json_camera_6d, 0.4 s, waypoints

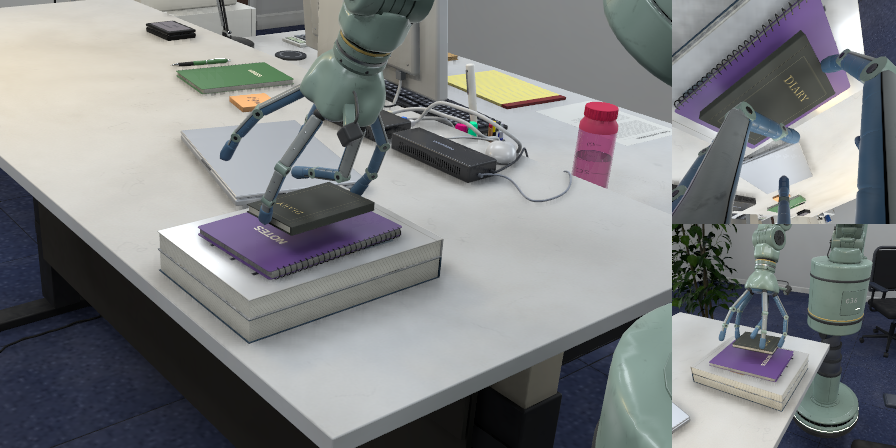R -40 -43 1117, -33 68 65, -57 -69 44, 134, tips 0 20 176, 69 -22 193, 59 81 191, -59 81 192, -69 -22 193. Camera 547, 4 -91 -41
{"arm": {"position": [-0.040, -0.043, 1.117], "rotation": [-0.752, 0.228, -0.618, -0.572, -0.692, 0.440], "gripper": 0.134, "thumb": [0.000, 0.020, 0.176], "index": [0.069, -0.022, 0.193], "middle": [0.059, 0.081, 0.191], "ring": [-0.059, 0.081, 0.192], "little": [-0.069, -0.022, 0.193]}}

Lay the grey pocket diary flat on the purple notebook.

{"arm": {"position": [-0.053, -0.025, 1.147], "rotation": [-0.758, 0.240, -0.607, -0.568, -0.700, 0.432], "gripper": 0.134, "thumb": [0.000, 0.020, 0.176], "index": [0.055, -0.018, 0.194], "middle": [0.059, 0.081, 0.192], "ring": [-0.059, 0.081, 0.192], "little": [-0.056, -0.018, 0.194]}}
